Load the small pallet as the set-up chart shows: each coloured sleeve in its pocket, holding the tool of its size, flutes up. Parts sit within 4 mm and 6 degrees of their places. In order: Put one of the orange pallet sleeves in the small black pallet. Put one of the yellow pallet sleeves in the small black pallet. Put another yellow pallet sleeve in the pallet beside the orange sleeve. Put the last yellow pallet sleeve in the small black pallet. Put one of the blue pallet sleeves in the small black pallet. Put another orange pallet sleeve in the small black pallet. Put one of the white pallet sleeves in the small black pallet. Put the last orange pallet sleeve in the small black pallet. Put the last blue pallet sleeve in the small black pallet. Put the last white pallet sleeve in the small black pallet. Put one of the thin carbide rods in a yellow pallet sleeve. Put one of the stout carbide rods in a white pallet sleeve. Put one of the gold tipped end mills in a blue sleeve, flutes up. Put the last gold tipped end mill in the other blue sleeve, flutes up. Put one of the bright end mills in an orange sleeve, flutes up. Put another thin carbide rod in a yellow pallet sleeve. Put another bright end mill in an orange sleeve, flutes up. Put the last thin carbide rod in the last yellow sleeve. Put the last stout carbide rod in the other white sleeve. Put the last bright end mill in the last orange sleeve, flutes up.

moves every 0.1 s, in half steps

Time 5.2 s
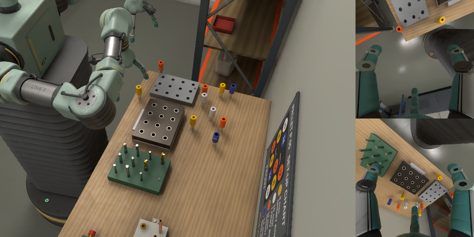C552 R461690442500600500516500599142t500418647i571541647m429541647e452646374 L466691523500600500483500401142t500582647i571459647m429459647e447654586

R498498498t500501500i499500500m501500500 L498498498t500499500i499501500m501501500
R496492496t500509500i492496500m508496500 L500496498t500491500i492505500m508505500
R495484492t500512500i490494500m510494500 L502494498t500488500i490506500m510506500
R491476487t500511500i491494500m509494500 L504492498t500489500i490506500m510506500
R488472481t500508499i491495499m509495499 L506490499t500492500i491505500m509505500
R482470468t500506500i491495500m509495500 L508496499t500494500i490505500m510505500
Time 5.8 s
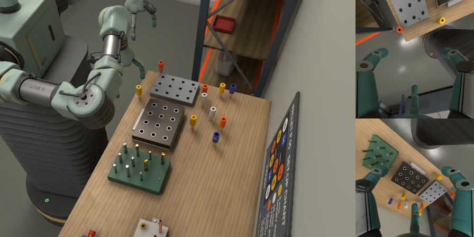C552 R460688441500600500516500599123t500430647i560535647m440535647e452644373 L466690523500600500483500401123t500570647i560465647m440465647e447654586

R475468454t500505500i491495500m509495500 L512502499t500495500i490505500m510505500
R470472443t500506500i490494500m510494500 L516512500t500495500i490505500m510505500
R465476433t500507500i490494500m510494500 L520522500t500493500i490506500m510506500
R462482430t500508500i490494500m510494500 L524528501t500492500i490506500m510506500
R460486426t500508500i490494500m510494500 L526532501t500492500i490506500m510506500
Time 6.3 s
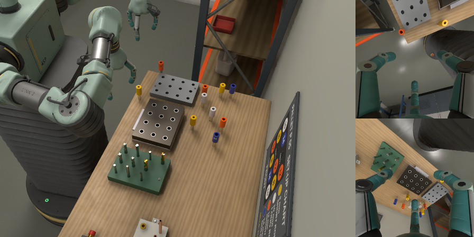C552 R456683432500600500517500599095t500440647i546527647m454527647e446641363 L470692523500600500483500401095t500560647i546473647m454473647e447655586

R460492426t500508500i490494500m510494500 L526534501t500492500i490506500m510506500
R460494424t500508500i490494500m510494500 L528538501t500492500i490506500m510506500
R460496424t500508500i489494500m511494500 L528540501t500491500i490506500m510506500
R460496424t500511500i490494500m510494500 L528544501t500489500i490506500m510506500
R460498424t500512500i495497500m505497500 L528544501t500488500i495503500m505503500
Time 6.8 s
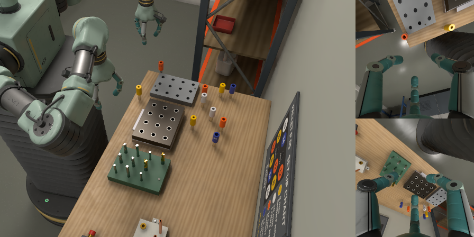C552 R448681417500600500516500599064t500452647i532518647m468518647e436642349 L476700524499600500483500401064t500548647i532482647m468482647e448659585

R460498424t500512500i496498500m504498500 L528546501t500488500i496502500m504502500
R458498424t500508500i499499500m501499500 L528544501t500494499i498501499m502501499
R460496424t500509497i486492495m514492495 L528546501t500490497i486508495m514508495
R460496426t500504500i499500500m501500500 L526544501t500495500i499501500m501501500
R460496426t500509498i489494496m511494496 L524546501t500491498i490506496m510506496
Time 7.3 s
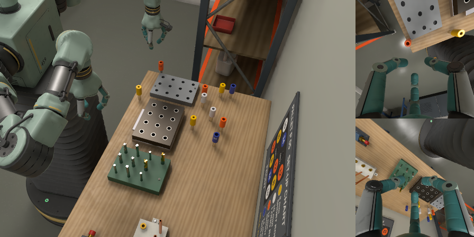C552 R440681401500600500517500599036t500469645i520512645m480512645e421642337 L482710524499600500484500401035t500531645i520488644m480488644e449663584

R460496426t500500501i506503502m494503502 L524546501t500482494i482511491m518511491
R460498424 L522548502t500501501i505497502m495497502
R460498424t500497501i507504502m493504502 L522548502
R460498426 L520548502
R460500426 L518546502
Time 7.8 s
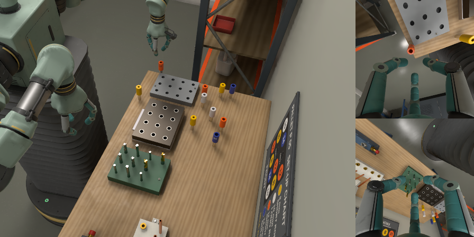C552 R434681388500600500516500599043t500470646i525515646m475515646e403644326 L487719524500600500483500401036t500528646i522487646m478487646e449668583

R460504428 L514542500
R460510430 L510538501
R463514436 L508536501
R468520443 L506532501
R473524451 L504530502
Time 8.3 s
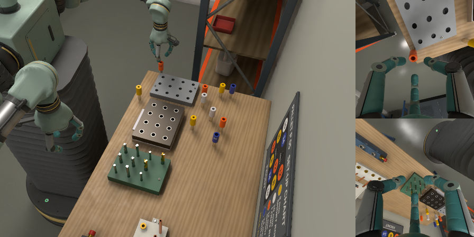C552 R426683373500600500516500599045t500469646i526515646m474515646e384647321 L490728524500600500483500401044t500531647i526485647m474485647e450672582

R478526462 L502524502
R485526473 L502518502
R490522485 L500514502
R493520493 L500510500
R496514498 L498508500
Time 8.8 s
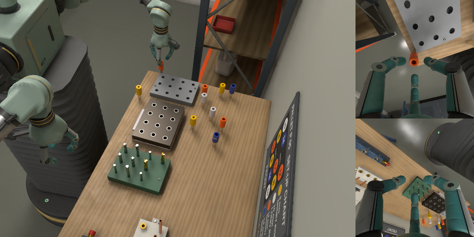C552 R423688367500600500516500599045t500469646i526515646m474515646e376650319 L491733524500600500483500401044t500531647i526485647m474485647e450674582

hold
hold
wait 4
R496496502 L496496502
hold
hold
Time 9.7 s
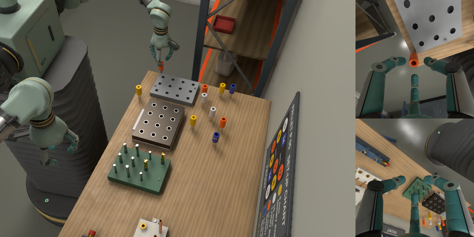C552 R423690367500600500517500599045t500469646i526515646m474515646e375651319 L490733525500600500483500401044t500531647i526485647m474485647e449674582

hold
L498498500t500499500i498501500m502501500
L500514502t500494500i495503500m505503500
L502532504
L500540504t500494500i495503500m505503500
L500538504t500494500i495503500m505503500
